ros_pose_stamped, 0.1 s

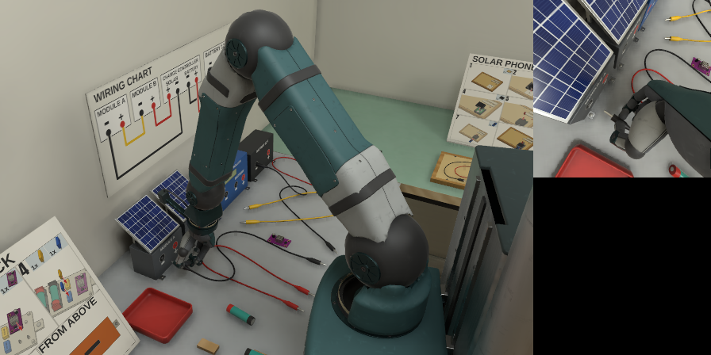R 471 -202 37, 40 46 -79, -23 -79 -57, 0, tips 18 35 106, 19 55 108, 7 45 63. Base. Camera 110 553 811, 18 -82 -54, -98 -22 0
pose: {position: {x: 0.4706, y: -0.2018, z: 0.0369}, orientation: {x: -0.931, y: 0.173, z: -0.164, w: 0.277}}
gripper: {position: 0.0000}
thumb: {thumb_x: 0.0179, thumb_y: 0.0350, thumb_z: 0.1063}
index: {index_x: 0.0191, index_y: 0.0546, index_z: 0.1076}
middle: {middle_x: 0.0067, middle_y: 0.0453, middle_z: 0.0626}
base: {forward: 0.0000, left: 0.0000, turn_left: 0.000}

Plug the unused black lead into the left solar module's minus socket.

pose: {position: {x: 0.4718, y: -0.2025, z: 0.0367}, orientation: {x: -0.932, y: 0.169, z: -0.164, w: 0.276}}
thumb: {thumb_x: 0.0198, thumb_y: 0.0518, thumb_z: 0.0968}
index: {index_x: 0.0218, index_y: 0.0405, index_z: 0.0981}
middle: {middle_x: 0.0067, middle_y: 0.0453, middle_z: 0.0625}
